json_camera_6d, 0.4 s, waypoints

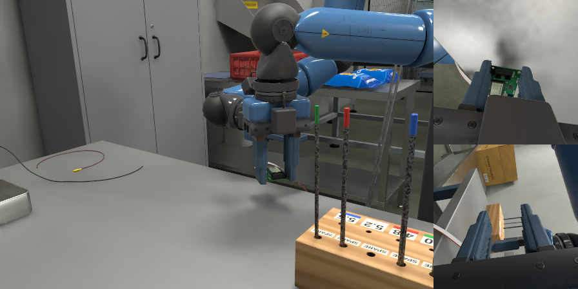R 150 -36 713, 65 20 -73, -3 -96 -29, 40. L 96 47 631, 4 95 30, -98 10 -16, 39. Camera 287, -4 -96 -29
{"right": {"position": [0.150, -0.036, 0.713], "rotation": [0.759, -0.210, 0.616, -0.031, -0.957, -0.287], "gripper": 0.040}, "left": {"position": [0.096, 0.047, 0.631], "rotation": [0.185, 0.283, -0.941, -0.982, 0.095, -0.164], "gripper": 0.039}}

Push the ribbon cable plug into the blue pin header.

{"right": {"position": [0.153, -0.036, 0.713], "rotation": [0.759, -0.222, 0.612, -0.039, -0.954, -0.298], "gripper": 0.040}, "left": {"position": [0.083, 0.062, 0.659], "rotation": [0.538, 0.226, -0.812, -0.842, 0.193, -0.505], "gripper": 0.000}}
